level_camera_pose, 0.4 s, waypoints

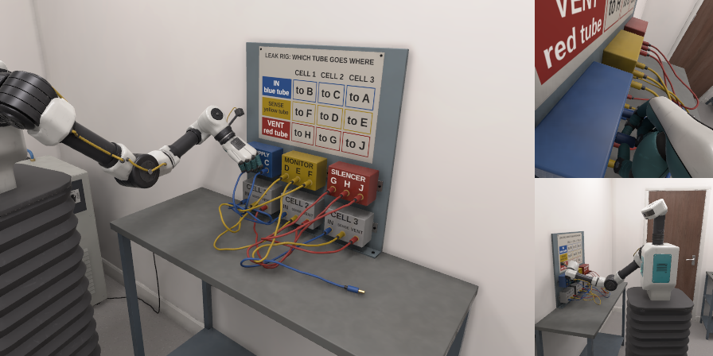R -41 456 1254, 25 93 27, 72 0 -69, 2, tips 16 35 105, 18 57 111, 6 45 63, -10 43 56, -22 42 51. Base. Camera 636, 0 36 93, 100 -1 0
R490614564525593527572500431002t500500500i500500500m500500500r500500500l500500500 B500500500

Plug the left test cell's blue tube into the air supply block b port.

R491614565525593527573500431000t503508496i503485491r500500499
